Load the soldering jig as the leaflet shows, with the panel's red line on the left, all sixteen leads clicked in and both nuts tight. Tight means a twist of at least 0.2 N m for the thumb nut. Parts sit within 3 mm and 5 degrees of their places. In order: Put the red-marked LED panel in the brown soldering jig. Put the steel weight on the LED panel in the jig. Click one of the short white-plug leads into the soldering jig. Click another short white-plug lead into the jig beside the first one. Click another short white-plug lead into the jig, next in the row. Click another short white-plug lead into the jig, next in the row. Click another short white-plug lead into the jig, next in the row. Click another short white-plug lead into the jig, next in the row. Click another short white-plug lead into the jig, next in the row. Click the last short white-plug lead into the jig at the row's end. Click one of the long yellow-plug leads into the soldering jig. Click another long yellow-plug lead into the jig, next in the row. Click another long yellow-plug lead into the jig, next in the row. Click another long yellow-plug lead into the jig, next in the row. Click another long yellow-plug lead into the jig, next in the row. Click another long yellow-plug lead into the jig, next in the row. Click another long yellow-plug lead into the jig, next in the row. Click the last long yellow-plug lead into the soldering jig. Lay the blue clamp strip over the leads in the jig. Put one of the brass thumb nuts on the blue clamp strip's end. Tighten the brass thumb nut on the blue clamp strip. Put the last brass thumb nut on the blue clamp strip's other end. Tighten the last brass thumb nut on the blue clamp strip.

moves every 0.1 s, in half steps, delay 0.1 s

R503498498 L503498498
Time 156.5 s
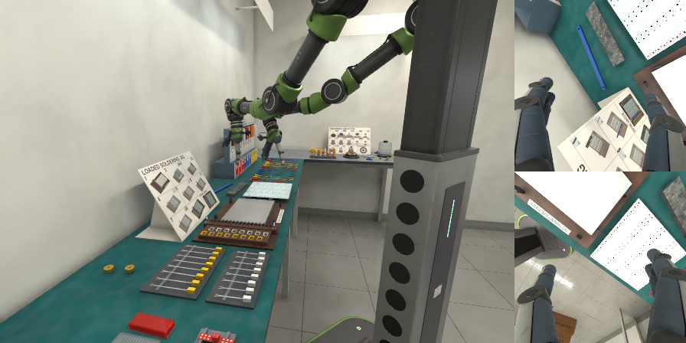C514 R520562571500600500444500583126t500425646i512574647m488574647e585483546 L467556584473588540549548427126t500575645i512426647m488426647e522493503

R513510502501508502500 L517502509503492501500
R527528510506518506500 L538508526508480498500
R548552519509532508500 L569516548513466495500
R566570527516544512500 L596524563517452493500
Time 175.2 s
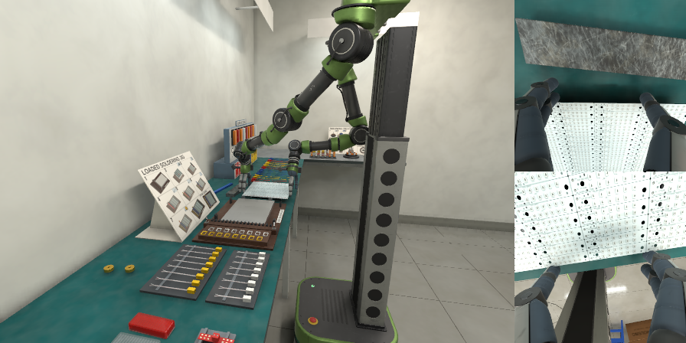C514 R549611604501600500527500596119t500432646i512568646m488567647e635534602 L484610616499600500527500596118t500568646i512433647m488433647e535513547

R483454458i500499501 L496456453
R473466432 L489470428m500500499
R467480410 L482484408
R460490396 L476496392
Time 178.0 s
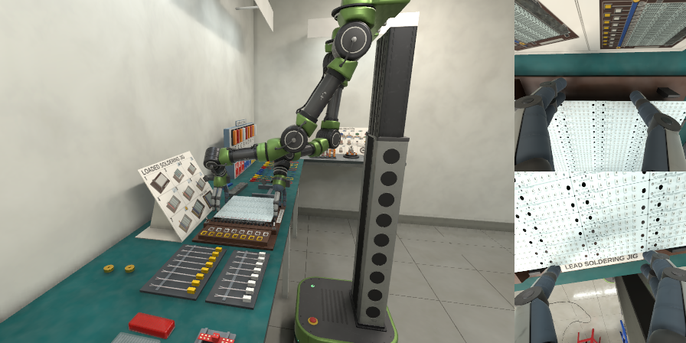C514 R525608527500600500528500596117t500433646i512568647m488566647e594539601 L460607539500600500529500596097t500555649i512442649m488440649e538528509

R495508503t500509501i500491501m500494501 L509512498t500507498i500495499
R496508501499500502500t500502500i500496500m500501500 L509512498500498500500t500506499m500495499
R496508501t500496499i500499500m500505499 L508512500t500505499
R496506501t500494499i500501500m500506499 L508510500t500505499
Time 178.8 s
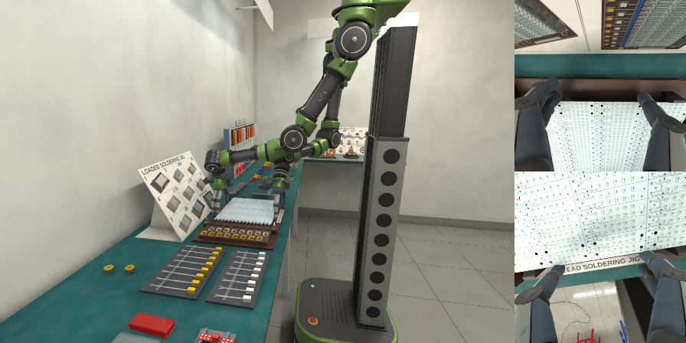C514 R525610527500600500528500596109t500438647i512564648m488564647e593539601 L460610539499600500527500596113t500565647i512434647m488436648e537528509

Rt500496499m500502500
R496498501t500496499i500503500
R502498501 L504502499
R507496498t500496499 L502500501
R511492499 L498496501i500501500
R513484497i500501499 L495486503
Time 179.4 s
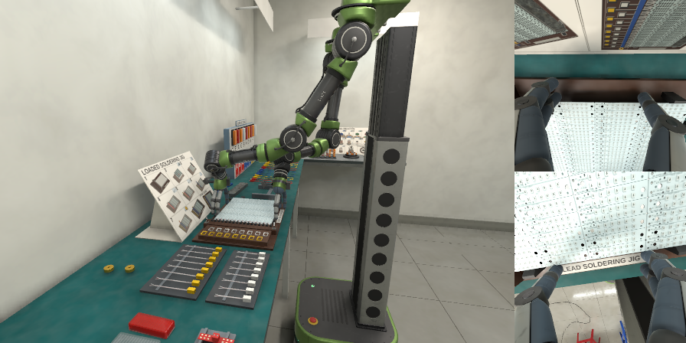C514 R525610527500600500528500596114t500435646i512566648m488566647e593539601 L460610539500600500527500596114t500566647i512433647m488435647e537528509

R513468499t500499500 L495466503t500500499m500499500
R510450503t500503499i500498499m500498499 L495446503t500499500i500501500
R503440518500504500500t500511499i500490499m500490499 L498430501t500502499i500498499m500499499
R499440535500508500500i500488500m500490500 L498420499
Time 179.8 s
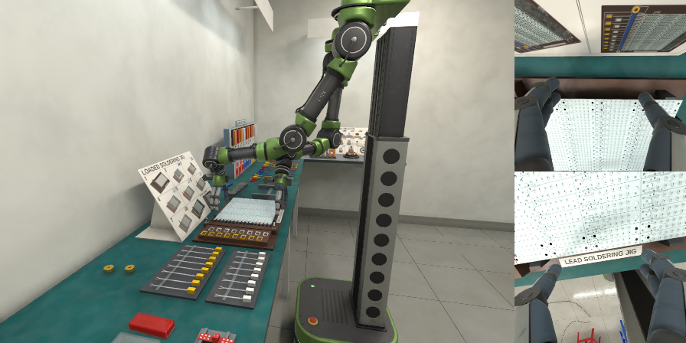C514 R527605527500600500528500596113t500435646i512565647m488565647e595540602 L459605539500600500527500596115t500566646i512435647m488434647e537528509

R498458537t500512500i500488500m500489500 L498436499
R499478527t500513500i500487500m500488500 Lt500501500m500499500
Rt500513500i500488500m500489500
Rt500505500i500495500m500490500
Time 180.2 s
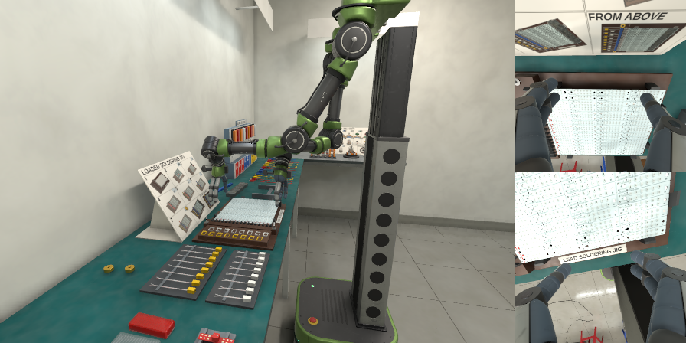C514 R526598532500600500531500595081t500451645i512549646m488550647e597540605 L458595539500600500527500596119t500569645i512432646m488433646e538529508

Rt500504500i500495500m500495500
Ri500498500m500499500
R502498509500502500500t500501500i500499500m500499500 L497494495499502504500i500501500
R497498532500508500500t500507500i500495500m500495500 L483484481498506516500
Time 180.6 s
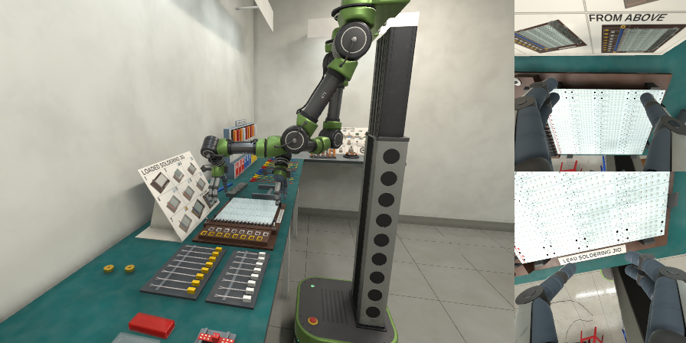C514 R526598532500600500531500595070t500456645i512543646m488544647e597540605 L458595539500600500527500596119t500569645i512432646m488432647e538529508

R493498564500516500500t500501500i500499500m500499500 L461470460494514529500
R487498598500526500500m500499500 L440456440492520543500
R485496622500532500500 L424444423489528555500
R482496642500538500500 L415430408485532562500
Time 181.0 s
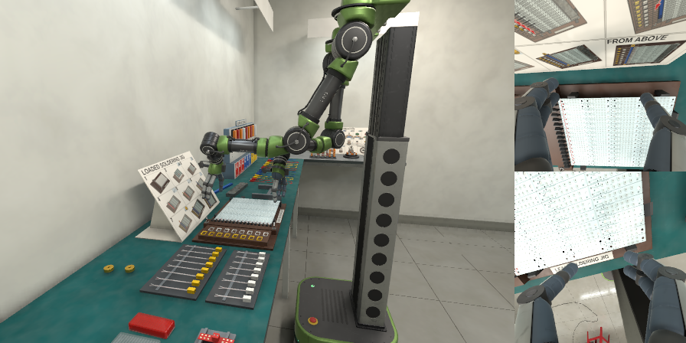C514 R524598542500600500540500592066t500458645i512542646m488542647e601540608 L451591532483599498534508594119t500569645i512433646m488433647e540530507

R480496656500540500500t500499500 L414418399479536567500
R478496662502542501500 L420404393475536570500
R478496664502544501500 L428398391471536569500
R478496664502544501500 L441388390463538565500
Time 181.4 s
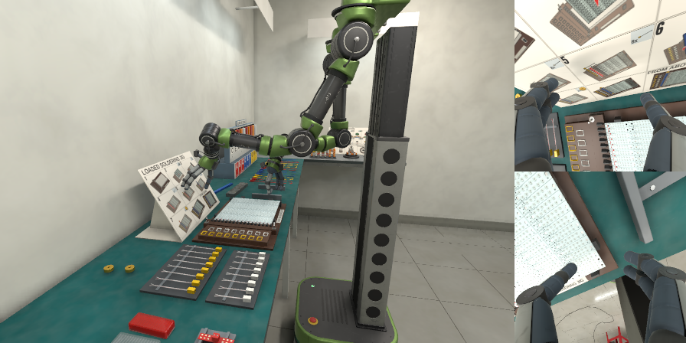C514 R521597567500600499560501580068t500457645i512542646m488542647e611540613 L436577516448585495545532583119t500569645i512433646m488433647e543531503

R477496666502544501500 L453382392458538561500
R479496666504544501500 L465378393454538560500
R477496666504544501500 L477376394451536557500
R477496666504544501500 L491374396446536552500
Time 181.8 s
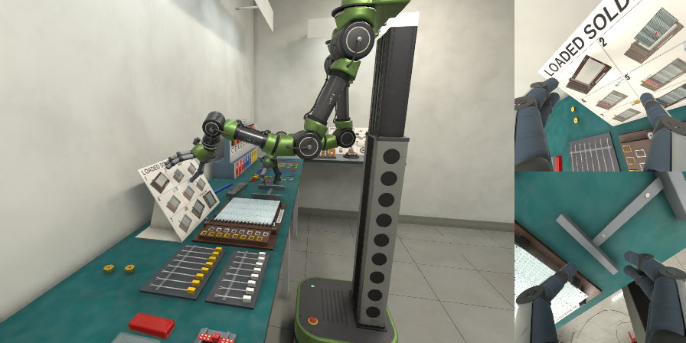C514 R517597594500600499578501563068t500457645i512542646m488542647e617539611 L427558498420560493544565563119t500569645i512433646m488433647e547533498

R477496666502544501500 L505376400441534548500
R477496666502544501500 L518376403436534543500
R477496666502542501500 L529378409433532540500
R477496668502542499500 L541382412430530535500
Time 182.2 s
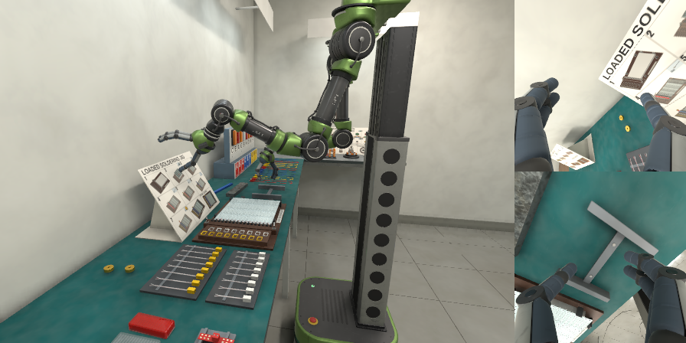C514 R513596620500600499591501542068t500457645i512542646m488542647e614540607 L427537481406535496532590529119t500569645i512433646m488433647e551535495

R477496668502544499500 L550386416427528530500
R477496668502544499500 L559394421425524523500
R477494668504544499500 L566400427426522519500
R475494667504544501500 L568412434430518514500
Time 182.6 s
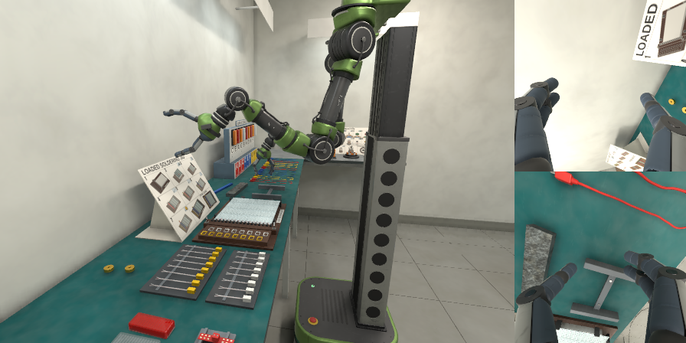C514 R509596647500600499598500519068t500457645i512542646m488542647e604540609 L435518468402518501518597486119t500569645i512433646m488433647e556536493

R475494665502544501500 L563426443437514510500
R475494665502542501500 L554444455451510505500
R477494660502542499500 L540458467464506504500
R478494647502538499500 L524476482479504502500
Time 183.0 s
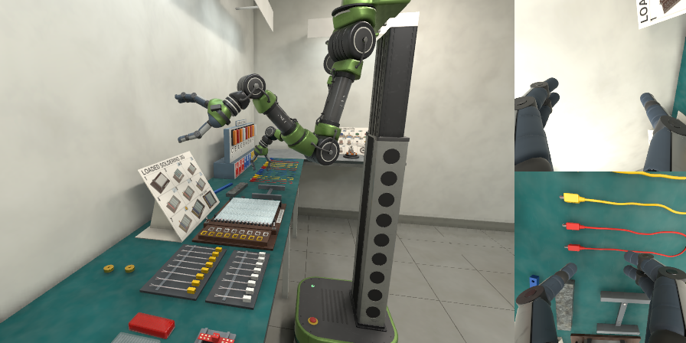C514 R505595674500600499600500495068t500457645i512542646m488542647e592539618 L444506459401514504510588453119t500569645i512433646m488433647e560537491

R481496628502534501500
R486496604502528501500
R491496578502520501500
R495496546502512501500
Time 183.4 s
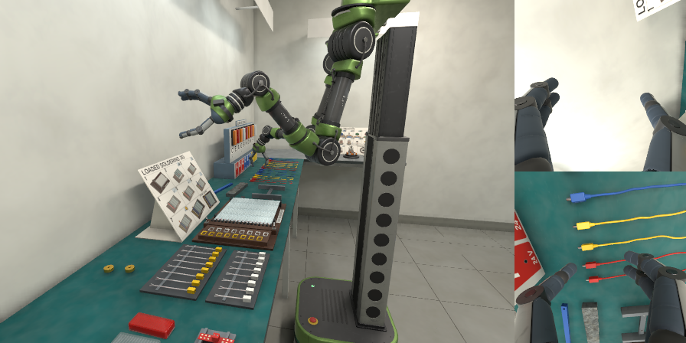C514 R502595694500600499597500476068t500457645i512542646m488542647e582536630 L446504457401513504509584447119t500569645i512433646m488433647e561537491

R498496522
hold
L502498499
hold
hold
